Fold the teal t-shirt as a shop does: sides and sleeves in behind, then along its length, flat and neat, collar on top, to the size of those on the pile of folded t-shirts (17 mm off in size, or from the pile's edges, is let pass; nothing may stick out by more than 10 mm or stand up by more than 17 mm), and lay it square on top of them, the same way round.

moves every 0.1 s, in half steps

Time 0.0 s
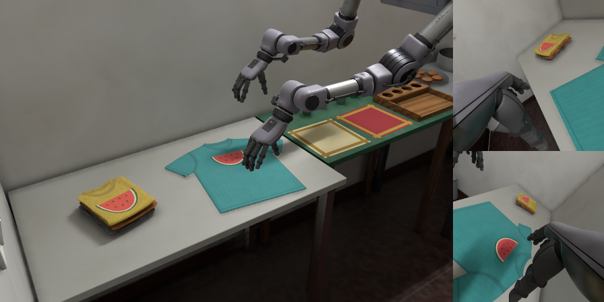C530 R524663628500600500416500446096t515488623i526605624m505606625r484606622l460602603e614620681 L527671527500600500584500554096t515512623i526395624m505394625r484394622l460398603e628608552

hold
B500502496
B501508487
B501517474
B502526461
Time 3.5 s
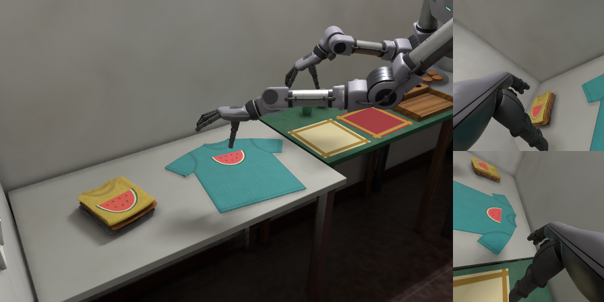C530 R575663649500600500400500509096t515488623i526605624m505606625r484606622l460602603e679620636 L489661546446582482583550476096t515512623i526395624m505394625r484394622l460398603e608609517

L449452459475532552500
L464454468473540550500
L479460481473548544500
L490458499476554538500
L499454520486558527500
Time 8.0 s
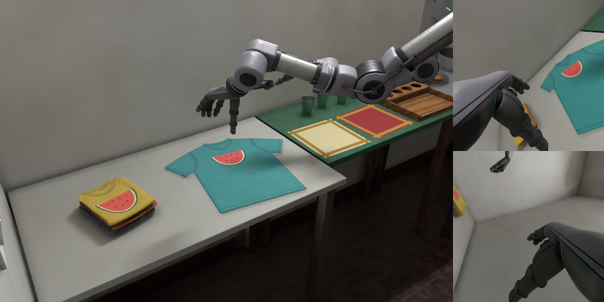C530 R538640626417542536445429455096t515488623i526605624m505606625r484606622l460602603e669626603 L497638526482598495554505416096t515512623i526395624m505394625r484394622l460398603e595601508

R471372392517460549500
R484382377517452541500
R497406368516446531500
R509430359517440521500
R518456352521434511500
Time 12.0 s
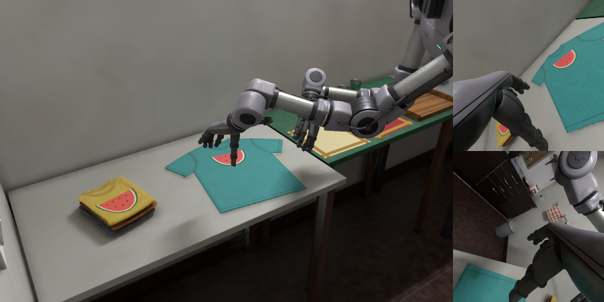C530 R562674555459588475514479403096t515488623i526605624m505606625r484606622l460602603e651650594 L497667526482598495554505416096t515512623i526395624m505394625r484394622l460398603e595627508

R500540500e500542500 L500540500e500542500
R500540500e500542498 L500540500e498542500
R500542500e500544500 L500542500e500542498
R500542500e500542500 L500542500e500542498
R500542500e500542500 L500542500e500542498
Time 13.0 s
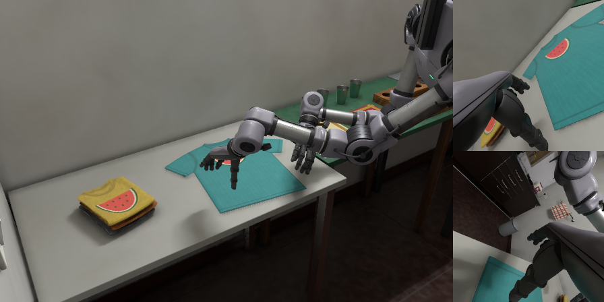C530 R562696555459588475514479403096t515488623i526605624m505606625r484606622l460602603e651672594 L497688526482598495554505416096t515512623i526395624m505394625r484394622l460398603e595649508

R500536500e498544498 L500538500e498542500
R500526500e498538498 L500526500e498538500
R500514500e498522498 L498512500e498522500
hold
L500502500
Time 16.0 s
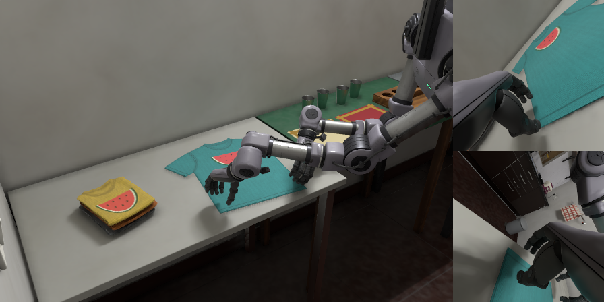C530 R561709555457588479521487403045t515517624i523577625m505577625r486578622l465578609e651679594 L497708527483598496551506414045t515483625i523423625m505423625r487423622l466422609e595656507

R500506500 L500512500
R498506500502498500500 L500510500
L500508500
R500502500
hold
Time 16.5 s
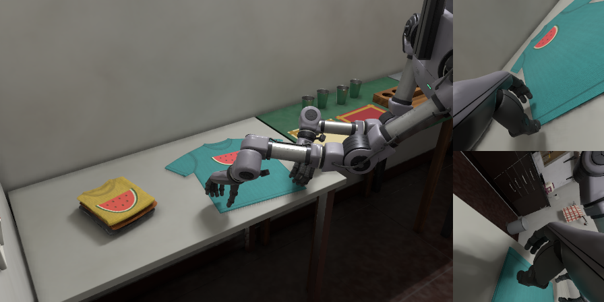C530 R561710555457588479522488403045t515517624i523577625m505577625r486578622l465578609e651679594 L497710527483598496551506414045t515483625i523423625m505423625r487423622l466422609e595656507

hold
hold
R498500504 L498502502
R498502506502500502500 L496502504
R499504508 L494504506498500498500
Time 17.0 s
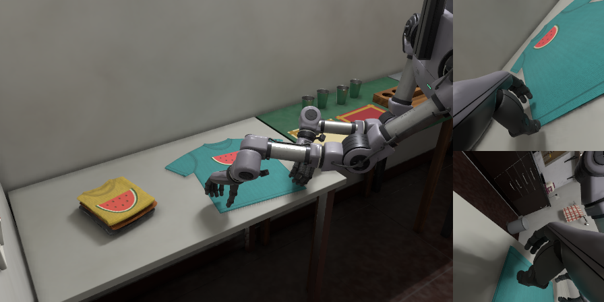C530 R561710556456588480522489403045t515517624i523577625m505577625r486578622l465578609e651679594 L496710527483598496551506414045t515483625i523423625m505423625r487423622l466422609e594655507

R499506508 L492504507
R499506508502500500500 L494506506
R498506506 L494508506
R498508504504502500500 L496508504498500498500
R498510504 L496508502
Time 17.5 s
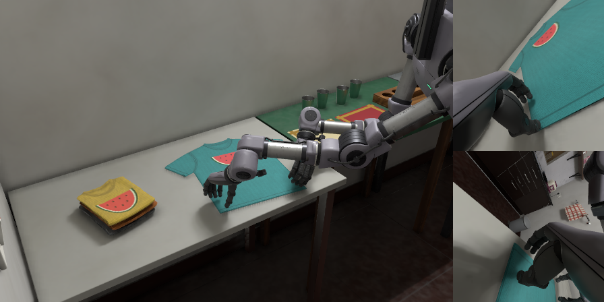C530 R561712557456588482521491403045t515517624i523577625m505577625r486578622l465578609e651679595 L495712529484599495551503414045t515483625i523423625m505423625r487423622l466422609e592652509

R498508504502500502500 L496508502
R500510502 L500512502
R502510500 L500510500
R502510500 L500510500500500498500
R500510500 L500508500
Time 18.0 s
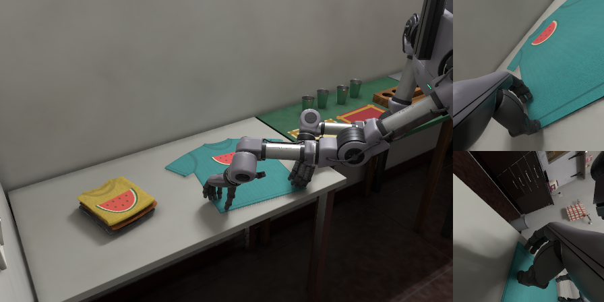C530 R561715558455588483521491403045t515517624i523577625m505577625r486578622l465578609e651679595 L495715529485599494551503414045t515483625i523423625m505423625r487423622l466422609e590651509

R500510500 L500508500
hold
hold
hold
R500502500 L500504500
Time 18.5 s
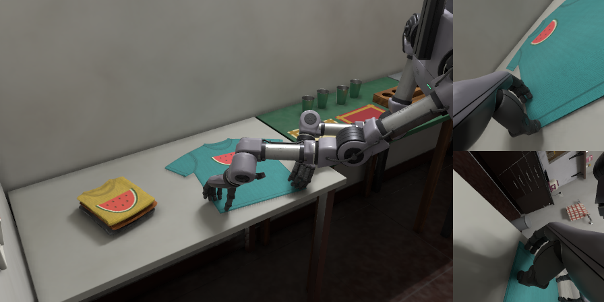C530 R561715558455588483521492403045t514517624i523577625m505577625r486578622l465578609e651679596 L495716529485599494551503414045t515483625i523423625m505423625r487423622l466422609e590650509

Rt501500501 L500506500
hold
R500502500i500500501
R500504500t501499500
Rt502499500
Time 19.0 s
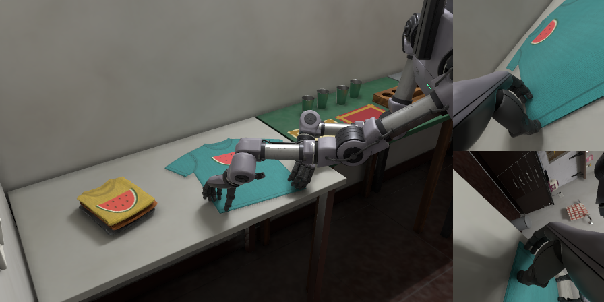C530 R560715558455588483521492403044t514517625i523577626m505577625r486578622l465578609e651679596 L494716529485599494551503414045t515484624i523423625m505423625r487423622l466422609e590650509

Rt501502500i500497500m500498500r500498500l500498500 Lt500498500i500501500m500501500r500502500l500502500
Rt501505500i499494499m500495500r500495500l501495500 Lt500495500i500504500m500505500r500505500l501505500
Ri499493499l501495500 Ll501505500
Rt501505500i499494500m500495500r500495500l501495500 Lt500495500i500504500m500505500r500505500l501505500
Rt501505500i500495500m500495500r500495500l501495500 Lt500495500i500504500m500505500r500505500l501505500
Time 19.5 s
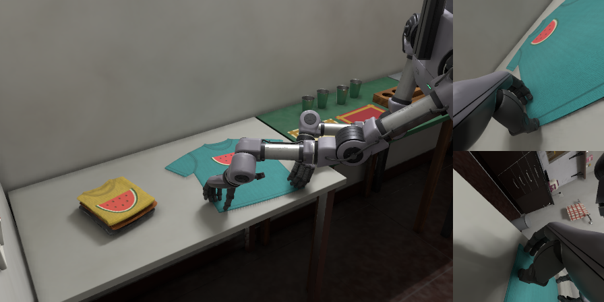C530 R560715558455588483521492403034t514521625i523570626m505571625r487572622l467572609e651679596 L494716529485599494551503414036t514479625i523427625m505429625r487428622l467428609e590650509

Rt501505500i500495500m500495500r500495500l501495500 Li500504500r500505500l501505500
Rt501505500i499494500m500495500r500495500l501495500 Lt501495500i500504500m500505500r500505500l501505500
Rt500505500m500495500r500495500l501495500 Lt501495500i500504500m500505500r500505500l501505500
Rt500505500i499494500m500495500r500495500l501495500 Lt501495500i500504500r500505500l501505500
Rt500506500i499494500m500495500r500495500l501495500 Lt500495500i500504500m500505500r500505500l501505500
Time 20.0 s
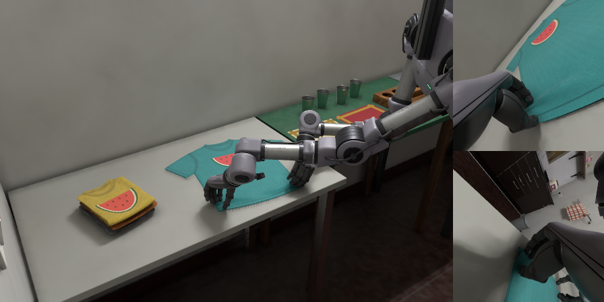C530 R560715557455588482521491403020t514528625i522563626m505563625r488564622l468564609e651679596 L494716529485599494551503414024t515474625i522433625m505436625r488436622l468436609e590650509

Rt501506500i499494500m500495500r500495500l501495500 Lt500494500i500504500m500505500r500505500l501505500
Rt501506500i499493500m500495500r500495500l501495500 Lt500494500i500505500m500505500r500505500l501505500
R502504502502500500500t500506500i499493500m500495500r500494500l501495500 Lt501494500i500505500m500505500r500505500l501505500
Rt500506500i499492499m500495500r500494500l501495500 Lt501494500i500505500m500505500r500505500l501505500
Rt500506500i499492499m500495500r501494500l501495500 Lt500494500i500505500m500505500r500506500l501505500
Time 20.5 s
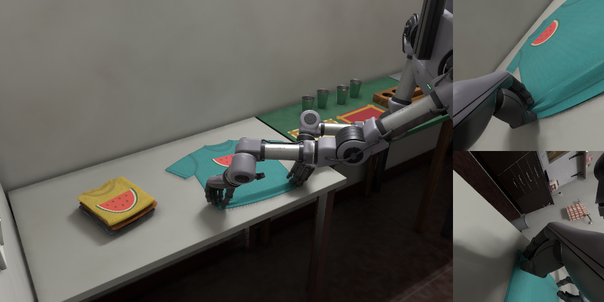C530 R560715558455588483521492403003t515536625i521554626m505555625r489555622l470556609e651679595 L494716529485599494551503414009t515466625i522439625m505444625r488444622l470444609e590650509

Rt500506500i499492499m500495500r501494500l501495500 Lt500494500i499505500m500505500r500506500l501505500
Rt500507499i499493498m500494500r501494500l501495500 Lt500493500i499506500m500505500r501506500l501505500
Rt501509499i500497499m500494500r501494500l501495500 Lt500493499i499506499m500506499r501506500l501505500
Rt501506498i500497499m500499499l501496500 Lt500491499i499507499m500506499
Rt503521493i499488496m500495497 Lt500496499i499508499m500506499
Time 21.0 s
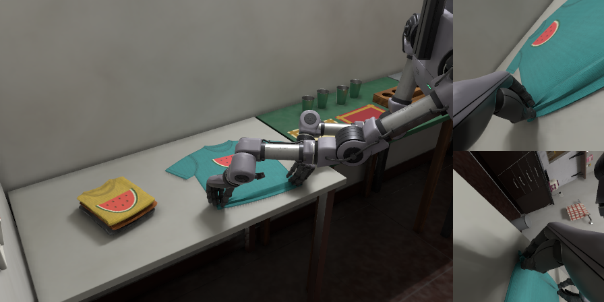C530 R560715558455588483521492403000t514538626i521553626m505551626r489547622l472549610e651679595 L494716529485599495551503414001t514462626i521443626m505448627r489453622l472451609e590650509

Rt505536483i498479491m500490494 Lt501495498i500504499m500502499
Rt507545475i498474487m500487493 Lt502478492i499512495m500508496
Lt505463484i498519492m500511494
Lt507454475i498525488m500515492
hold
